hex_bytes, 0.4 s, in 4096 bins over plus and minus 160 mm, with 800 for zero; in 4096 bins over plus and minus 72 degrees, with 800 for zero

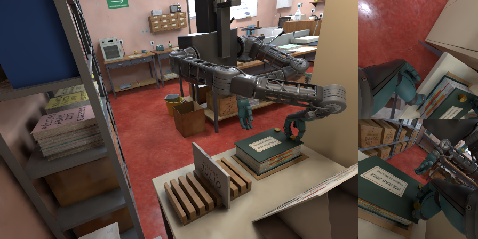R 414 482 685, 0 100 0, -31 0 95, 18, tips 15 29 125, 25 63 126, 7 62 126, -10 40 66. L 304 509 880, -4 25 -97, -1 -97 -25, 41, tips 15 -19 124, 21 -74 125, 4 -75 125, -13 -75 121. Base. Camera 569, -6 45 89, 99 12 0

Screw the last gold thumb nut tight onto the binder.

80B802802800804A84FBD8138957C67F17CA7E67F57C97DC8017FC7CD800800800800800800938800800800800800800800800800800800800800800800
